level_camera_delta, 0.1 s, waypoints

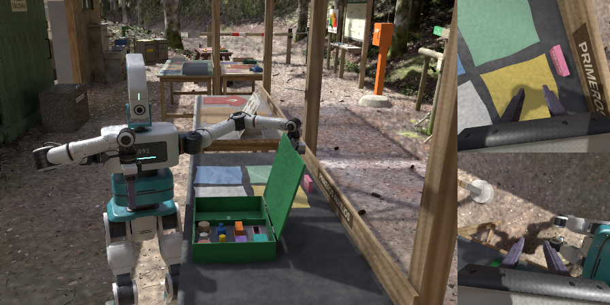R -367 705 1448, 0 100 0, -33 0 94, 51. L 317 795 1968, 1 100 6, 99 0 -15, 49. Base. Camera 903, 0 33 94, 100 -1 0

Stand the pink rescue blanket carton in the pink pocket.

R500501500500501500500 L557505526503485497497 B500500500
